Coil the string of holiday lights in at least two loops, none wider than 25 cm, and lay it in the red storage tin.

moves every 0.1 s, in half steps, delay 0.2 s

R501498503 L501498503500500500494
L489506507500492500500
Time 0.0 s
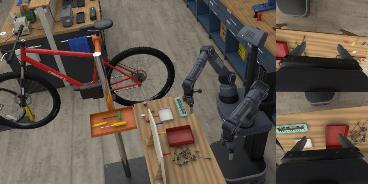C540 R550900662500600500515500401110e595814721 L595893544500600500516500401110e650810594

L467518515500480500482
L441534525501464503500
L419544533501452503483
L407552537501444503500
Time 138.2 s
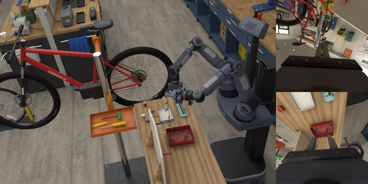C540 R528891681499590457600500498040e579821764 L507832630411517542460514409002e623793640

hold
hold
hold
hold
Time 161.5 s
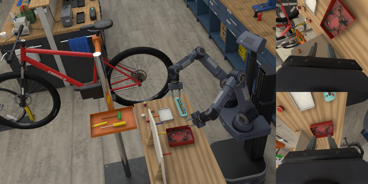C540 R528891681499590457600500498040e584841760 L542893614435567536537569437033e631818641

hold
hold
hold
L503498499
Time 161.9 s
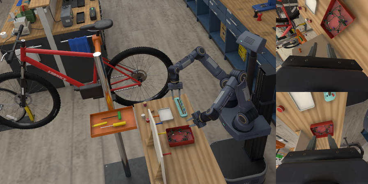C540 R528891681499590457600500498040e584841760 L542892614435567536537569437033e631818641

hold
hold
hold
hold
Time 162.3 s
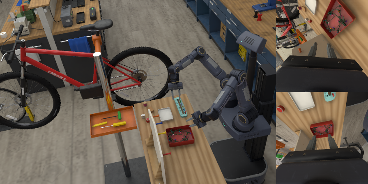C540 R528891681499590457600500498040e584841760 L542892614435567536537569437033e631818641

hold
hold
hold
hold
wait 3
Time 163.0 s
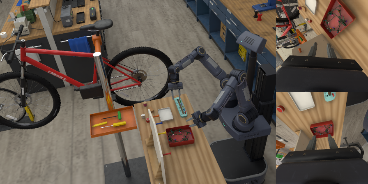C540 R528891681499590457600500498040e584841760 L542892614435567536537569437033e631818641

hold
hold
hold
hold
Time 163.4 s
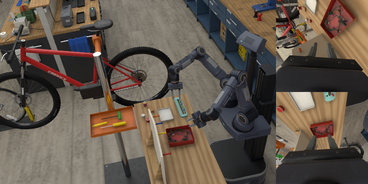C540 R528891681499590457600500498040e584841760 L542892614435567536537569437033e631818641

hold
hold
hold
hold
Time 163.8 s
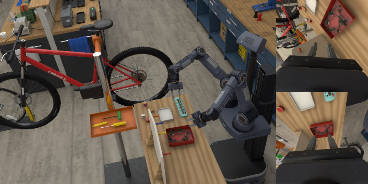C540 R528891681499590457600500498040e584841760 L542892614435567536537569437033e631818641

hold
hold
hold
hold
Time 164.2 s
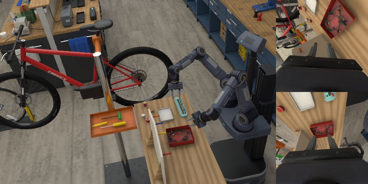C540 R528891681499590457600500498040e584841760 L542892614435567536537569437033e631818641

hold
hold
hold
hold
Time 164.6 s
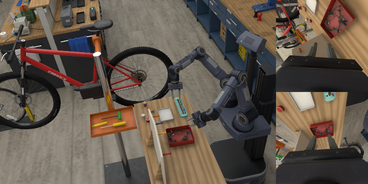C540 R528891681499590457600500498040e584841760 L542892614435567536537569437033e631818641

hold
hold
hold
hold
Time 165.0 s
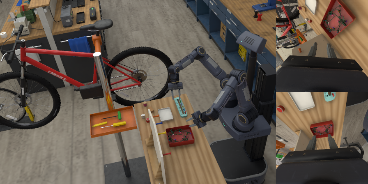C540 R528891681499590457600500498040e584841760 L542892614435567536537569437033e631818641

hold
hold
hold
hold
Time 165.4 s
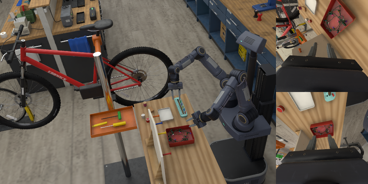C540 R528891681499590457600500498040e584841760 L542892614435567536537569437033e631818641

hold
hold
hold
hold
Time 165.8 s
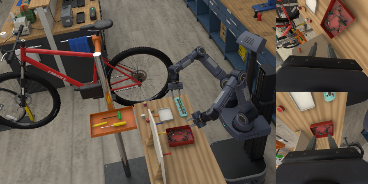C540 R528891681499590457600500498040e584841760 L542892614435567536537569437033e631818641

hold
hold
hold
hold
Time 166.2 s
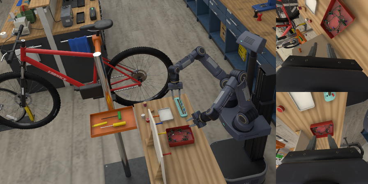C540 R528891681499590457600500498040e584841760 L542892614435567536537569437033e631818641

hold
hold
hold
hold
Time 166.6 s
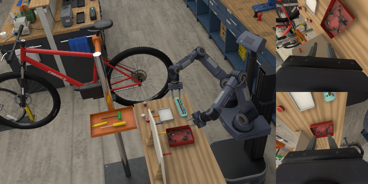C540 R528891681499590457600500498040e584841760 L542892614435567536537569437033e631818641

hold
hold
hold
hold
hold
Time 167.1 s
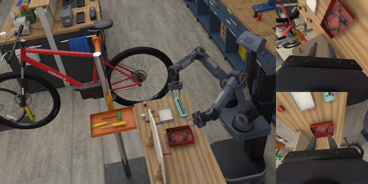C540 R528891681499590457600500498040e584841760 L542892614435567536537569437033e631818641

hold
hold
hold
hold
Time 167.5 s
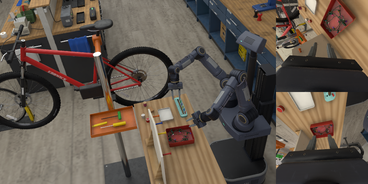C540 R528891681499590457600500498040e584841760 L542892614435567536537569437033e631818641

hold
hold
hold
hold
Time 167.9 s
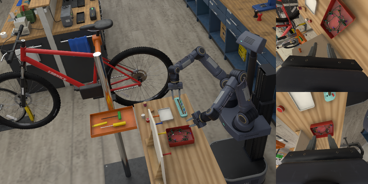C540 R528891681499590457600500498040e584841760 L542892614435567536537569437033e631818641

hold
hold
hold
hold
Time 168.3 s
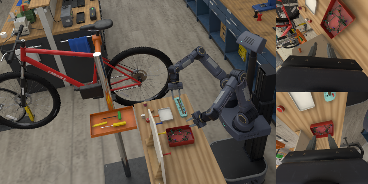C540 R528891681499590457600500498040e584841760 L542892614435567536537569437033e631818641

done
